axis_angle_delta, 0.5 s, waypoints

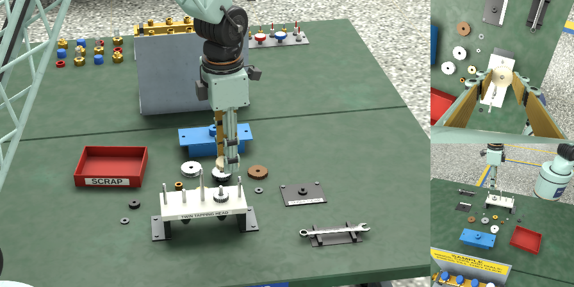R 55 -673 208, -1 -2 -100, -86 51 0, 51. Base. Camera -879 233 1137, 60 -56 -57, -69 -72 -3

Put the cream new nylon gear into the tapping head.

position: 4.2 4.6 0.6; rotation: 0.12 -0.11 -0.99 6.6; gripper: 4.2
base: 0.0 0.0 0.0
